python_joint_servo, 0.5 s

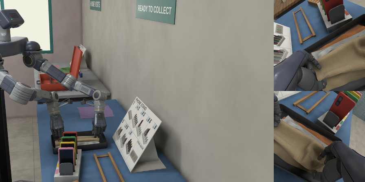R joints 25 78 -116 102 48 -85 153, 433 -108 43, 6 25 -97, 50 -84 -18, 18, tips 16 24 125, 15 70 126, 6 44 74, -10 40 66, -22 40 58. L joints -6 65 -52 27 69 -66 -35, 604 -36 43, -24 8 -97, -50 85 19, 18, tips 15 -24 124, 16 -70 125, 6 -44 72, -10 -40 66, -21 -39 59. Torso joints 605. Base. Camera 1176 -1644 820, -19 94 -28, 98 21 4
right.servo_j([0.435, 1.353, -2.032, 1.788, 0.844, -1.492, 2.668])
right.gripper.move(0.018)
right.move_thumb(0.016, 0.024, 0.125)
right.move_index(0.015, 0.070, 0.126)
right.move_middle(0.006, 0.044, 0.074)
right.move_ring(-0.010, 0.040, 0.066)
right.move_little(-0.022, 0.040, 0.058)
left.servo_j([-0.097, 1.132, -0.910, 0.472, 1.200, -1.151, -0.610])
left.gripper.move(0.018)
left.move_thumb(0.015, -0.024, 0.124)
left.move_index(0.016, -0.070, 0.125)
left.move_middle(0.006, -0.044, 0.072)
left.move_ring(-0.010, -0.040, 0.066)
left.move_little(-0.021, -0.039, 0.059)
torso.move(0.605)
base.move(0.000, 0.000, 0.000)

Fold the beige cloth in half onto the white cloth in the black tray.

right.servo_j([0.390, 1.371, -2.019, 1.810, 0.841, -1.579, 2.703])
right.move_middle(0.006, 0.044, 0.075)
right.move_little(-0.021, 0.039, 0.060)
left.servo_j([-0.010, 1.081, -0.900, 0.631, 1.194, -1.153, -0.585])
left.move_index(0.015, -0.069, 0.126)
left.move_middle(0.006, -0.044, 0.074)
left.move_ring(-0.010, -0.040, 0.065)
